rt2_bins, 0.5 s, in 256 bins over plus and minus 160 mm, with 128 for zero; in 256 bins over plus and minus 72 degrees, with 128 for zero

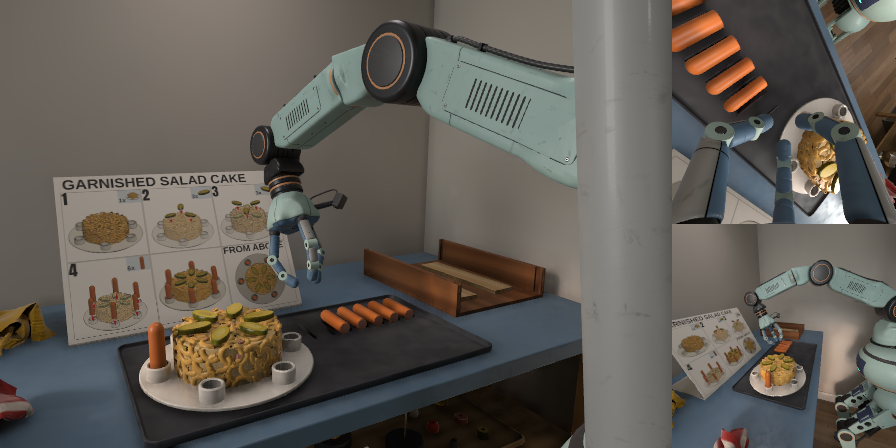R 514 111 106, -50 -1 -86, -39 89 22, 30, tips 0 -23 147, 20 12 147, -20 12 147. Base. Camera -219 473 352, 85 -49 -19, -49 -87 1

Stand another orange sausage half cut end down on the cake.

0 139 93 96 132 136 132 200 128 128 128 128 128 128 128 128 128 128 128 128
